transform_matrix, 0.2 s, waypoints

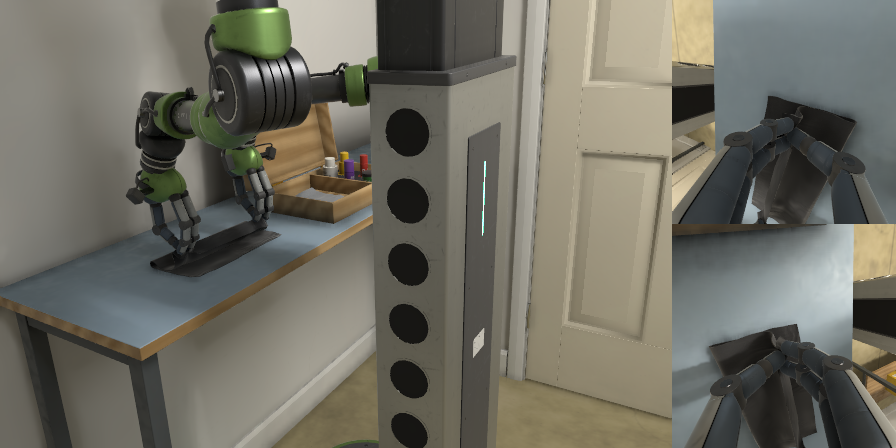R 329 -82 47, -31 4 -95, -94 12 31, 0, tips 0 -7 146, 12 5 147, -12 2 146. L 332 121 50, -30 -4 -95, 95 12 -30, 0, tips 0 12 145, 12 2 146, -12 1 146. Base. Camera -485 834 443, 53 -78 -33, -83 -55 -4
right matrix: -0.125 -0.944 -0.306 0.329 -0.992 0.118 0.042 -0.082 -0.004 0.309 -0.951 0.047; gripper: 0.000; thumb: 0.000 -0.007 0.146; index: 0.012 0.005 0.147; middle: -0.012 0.002 0.146
left matrix: -0.125 0.945 -0.302 0.332 0.992 0.119 -0.039 0.121 -0.001 -0.305 -0.952 0.050; gripper: 0.000; thumb: 0.000 0.012 0.145; index: 0.012 0.002 0.146; middle: -0.012 0.001 0.146
base: 0.000 0.000 0.000

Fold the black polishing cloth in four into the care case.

right matrix: -0.125 -0.944 -0.306 0.327 -0.992 0.118 0.041 -0.082 -0.003 0.309 -0.951 0.045; thumb: 0.000 0.016 0.133; index: 0.012 -0.013 0.138; middle: -0.012 -0.014 0.137
left matrix: -0.125 0.945 -0.302 0.328 0.992 0.119 -0.038 0.121 0.000 -0.305 -0.953 0.047; thumb: 0.000 -0.008 0.135; index: 0.012 0.016 0.138; middle: -0.012 0.017 0.138
